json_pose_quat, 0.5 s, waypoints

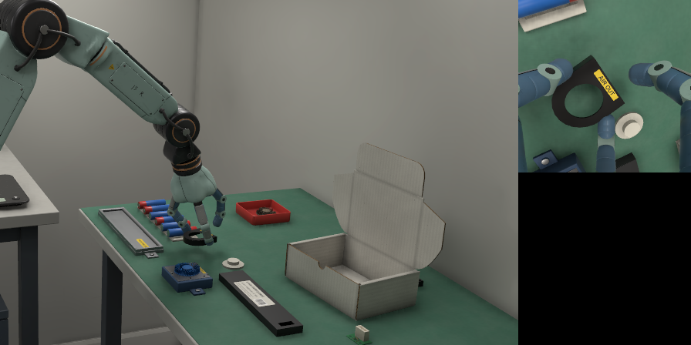R 509 -87 49, 35 -2 -94, 39 -91 16, 58, tips 0 -39 147, 27 16 146, -34 22 147. Base. Camera -679 -1294 683, 71 64 -29, 68 -73 7
{"arm": {"position": [0.509, -0.087, 0.049], "rotation": [0.046, 0.961, 0.212, 0.173], "gripper": 0.058, "thumb": [0.000, -0.039, 0.147], "index": [0.027, 0.016, 0.146], "middle": [-0.034, 0.022, 0.147]}, "base": [0.000, 0.000, 0.000]}

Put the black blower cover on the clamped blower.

{"arm": {"position": [0.505, -0.091, 0.065], "rotation": [0.047, 0.963, 0.203, 0.172], "gripper": 0.043, "thumb": [0.000, -0.033, 0.146], "index": [0.027, 0.016, 0.145], "middle": [-0.029, 0.014, 0.146]}}
